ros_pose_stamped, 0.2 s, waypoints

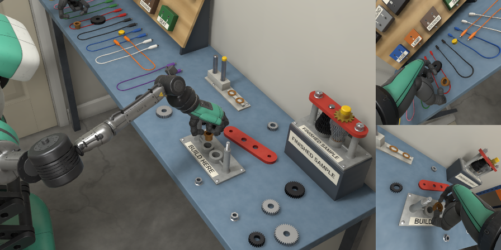R 734 -283 67, 1 -4 -100, 99 -13 1, 13, tips 17 27 107, 17 65 108, 6 45 63, -10 43 56, -22 42 51. L 482 508 43, 3 0 -100, -100 -9 -3, 24, tips 16 -20 107, 17 -74 108, 6 -44 74, -10 -40 66, -21 -39 60. Base. Camera 364 -1200 1001, 24 70 -67, 95 -31 1
right_pose: {position: {x: 0.7345, y: -0.2834, z: 0.0666}, orientation: {x: 0.752, y: 0.659, z: -0.009, w: 0.018}}
right_gripper: {position: 0.0132}
right_thumb: {thumb_x: 0.0173, thumb_y: 0.0268, thumb_z: 0.1069}
right_index: {index_x: 0.0174, index_y: 0.0653, index_z: 0.1081}
right_middle: {middle_x: 0.0062, middle_y: 0.0446, middle_z: 0.0628}
right_ring: {ring_x: -0.0101, ring_y: 0.0432, ring_z: 0.0559}
right_little: {little_x: -0.0219, little_y: 0.0421, little_z: 0.0511}
left_pose: {position: {x: 0.4815, y: 0.5080, z: 0.0434}, orientation: {x: -0.737, y: 0.676, z: -0.009, w: 0.009}}
left_gripper: {position: 0.0239}
left_thumb: {thumb_x: 0.0163, thumb_y: -0.0198, thumb_z: 0.1067}
left_index: {index_x: 0.0167, index_y: -0.0739, index_z: 0.1079}
left_middle: {middle_x: 0.0061, middle_y: -0.0435, middle_z: 0.0744}
left_ring: {ring_x: -0.0097, ring_y: -0.0404, ring_z: 0.0662}
left_little: {little_x: -0.0212, little_y: -0.0390, little_z: 0.0597}
base: {forward: 0.0000, left: 0.0000, turn_left: 0.000}

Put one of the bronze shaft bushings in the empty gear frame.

right_pose: {position: {x: 0.7336, y: -0.2828, z: 0.0650}, orientation: {x: 0.751, y: 0.660, z: -0.012, w: 0.014}}
right_gripper: {position: 0.0000}
right_thumb: {thumb_x: 0.0173, thumb_y: 0.0311, thumb_z: 0.1050}
right_index: {index_x: 0.0184, index_y: 0.0589, index_z: 0.1056}
right_middle: {middle_x: 0.0062, middle_y: 0.0447, middle_z: 0.0628}
right_ring: {ring_x: -0.0102, ring_y: 0.0435, ring_z: 0.0556}
right_little: {little_x: -0.0215, little_y: 0.0421, little_z: 0.0512}
left_pose: {position: {x: 0.4816, y: 0.5079, z: 0.0433}, orientation: {x: -0.737, y: 0.676, z: -0.009, w: 0.009}}
left_gripper: {position: 0.0241}
left_thumb: {thumb_x: 0.0163, thumb_y: -0.0196, thumb_z: 0.1068}
left_index: {index_x: 0.0167, index_y: -0.0740, index_z: 0.1079}
left_middle: {middle_x: 0.0061, middle_y: -0.0436, middle_z: 0.0745}
left_little: {little_x: -0.0206, little_y: -0.0393, little_z: 0.0597}
base: {forward: 0.0001, left: -0.0002, turn_left: 0.000}
